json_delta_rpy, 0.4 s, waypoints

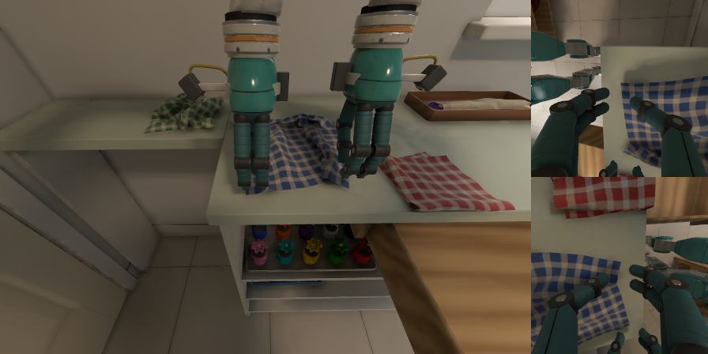R 428 -129 849, -20 0 -98, -98 0 20, 28, tips 0 -23 145, 12 22 147, -12 22 146. L 410 16 844, -21 1 -98, 98 0 -21, 28, tips 0 23 146, 12 -22 147, -12 -22 146. Base. Head 0 44. Camera 190 0 1045, 72 0 -69, 0 -100 0

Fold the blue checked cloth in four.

{"right": {"position": {"x": -2.7, "y": -1.9, "z": -26.3}, "thumb": {"thumb_x": 0.0, "thumb_y": -0.1, "thumb_z": 0.0}, "index": {"index_x": 0.0, "index_y": 0.2, "index_z": 0.0}, "middle": {"middle_x": 0.0, "middle_y": 0.1, "middle_z": -0.1}}, "left": {"position": {"x": -0.1, "y": 0.1, "z": -24.8}, "thumb": {"thumb_x": 0.0, "thumb_y": 0.1, "thumb_z": 0.0}, "index": {"index_x": 0.0, "index_y": -0.1, "index_z": -0.1}, "middle": {"middle_x": 0.0, "middle_y": -0.1, "middle_z": -0.1}}, "base": {"forward": -0.1, "left": 0.0, "turn_left": 0.0}}
